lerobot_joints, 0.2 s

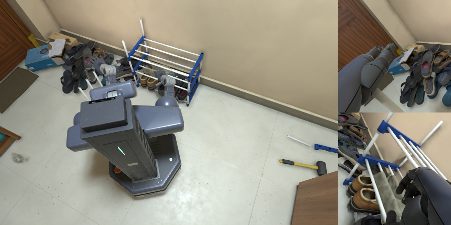R joints 7 14 5 106 25 -70 -27, 538 -201 354, 32 11 -94, 90 28 33, 20, tips 17 22 107, 17 71 108, 6 44 74, -10 41 66, -22 39 60. L joints -26 44 15 88 -50 -76 31, 636 197 486, 38 26 -89, -73 -50 -46, 29, tips 55 -104 74, 27 -143 97, 4 -153 102, -18 -145 97, -40 -123 85. Torso joints 20. Base. Camera -440 -174 1586, 48 -4 -88, -18 -98 -5
{"right_j1.pos": 7.3, "right_j2.pos": 13.6, "right_j3.pos": 4.6, "right_j4.pos": 106.5, "right_j5.pos": 25.3, "right_j6.pos": -69.7, "right_j7.pos": -26.9, "right_grip.pos": 21, "right_thumb_x.pos": 16.9, "right_thumb_y.pos": 22.4, "right_thumb_z.pos": 106.7, "right_index_x.pos": 16.8, "right_index_y.pos": 70.8, "right_index_z.pos": 107.6, "right_middle_x.pos": 6.5, "right_middle_y.pos": 43.5, "right_middle_z.pos": 73.8, "right_ring_x.pos": -10.1, "right_ring_y.pos": 40.7, "right_ring_z.pos": 66.2, "right_little_x.pos": -21.6, "right_little_y.pos": 38.8, "right_little_z.pos": 59.5, "left_j1.pos": -26.0, "left_j2.pos": 43.5, "left_j3.pos": 14.8, "left_j4.pos": 88.5, "left_j5.pos": -50.5, "left_j6.pos": -76.0, "left_j7.pos": 30.9, "left_grip.pos": 31, "left_thumb_x.pos": 55.2, "left_thumb_y.pos": -103.6, "left_thumb_z.pos": 74.1, "left_index_x.pos": 26.9, "left_index_y.pos": -143.2, "left_index_z.pos": 96.5, "left_middle_x.pos": 4.3, "left_middle_y.pos": -153.0, "left_middle_z.pos": 102.2, "left_ring_x.pos": -17.8, "left_ring_y.pos": -144.9, "left_ring_z.pos": 97.2, "left_little_x.pos": -40.0, "left_little_y.pos": -122.9, "left_little_z.pos": 85.4, "t1.pos": 19.6, "forward.pos": 0.0, "left.pos": 0.0, "turn_left.pos": 0.0}

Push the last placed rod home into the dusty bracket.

{"right_j1.pos": 7.3, "right_j2.pos": 13.7, "right_j3.pos": 4.6, "right_j4.pos": 106.7, "right_j5.pos": 25.3, "right_j6.pos": -69.9, "right_j7.pos": -26.8, "right_grip.pos": 21, "right_thumb_x.pos": 16.9, "right_thumb_y.pos": 22.3, "right_thumb_z.pos": 106.7, "right_index_x.pos": 16.4, "right_index_y.pos": 70.7, "right_index_z.pos": 107.6, "right_middle_x.pos": 6.5, "right_middle_y.pos": 43.5, "right_middle_z.pos": 73.9, "right_ring_x.pos": -10.2, "right_ring_y.pos": 40.7, "right_ring_z.pos": 66.2, "right_little_x.pos": -21.3, "right_little_y.pos": 38.7, "right_little_z.pos": 59.5, "left_j1.pos": -26.0, "left_j2.pos": 44.2, "left_j3.pos": 14.1, "left_j4.pos": 89.0, "left_j5.pos": -51.3, "left_j6.pos": -76.5, "left_j7.pos": 30.5, "left_grip.pos": 31, "left_thumb_x.pos": 54.9, "left_thumb_y.pos": -104.0, "left_thumb_z.pos": 74.1, "left_index_x.pos": 26.8, "left_index_y.pos": -142.9, "left_index_z.pos": 96.5, "left_middle_x.pos": 4.3, "left_middle_y.pos": -153.0, "left_middle_z.pos": 102.2, "left_ring_x.pos": -17.9, "left_ring_y.pos": -144.5, "left_ring_z.pos": 97.8, "left_little_x.pos": -40.0, "left_little_y.pos": -122.9, "left_little_z.pos": 85.4, "t1.pos": 18.9, "forward.pos": 0.1, "left.pos": 0.0, "turn_left.pos": 0.0}
